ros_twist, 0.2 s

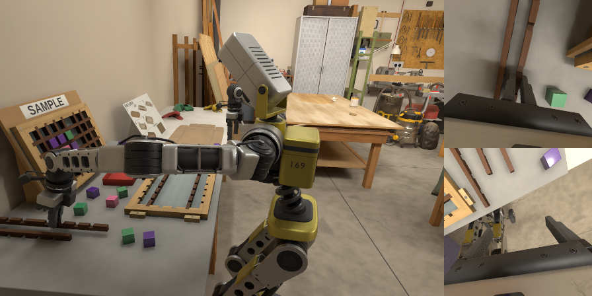R 249 -331 132, 0 0 -100, 0 -100 0, 110. L 601 396 32, 26 6 -96, 22 -98 0, 11. Base. Camera -55 919 536, 26 -90 -35, -96 -29 3

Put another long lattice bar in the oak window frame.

right_twist: {linear: {x: 0.000, y: 0.000, z: 0.000}, angular: {x: 0.00, y: 0.00, z: 0.00}}
right_gripper: {position: 0.110}
left_twist: {linear: {x: -0.073, y: -0.038, z: 0.149}, angular: {x: 0.00, y: 0.00, z: 0.00}}
left_gripper: {position: 0.000}
cmd_vel: {linear: {x: 0.000, y: 0.000}, angular: {z: 0.00}}
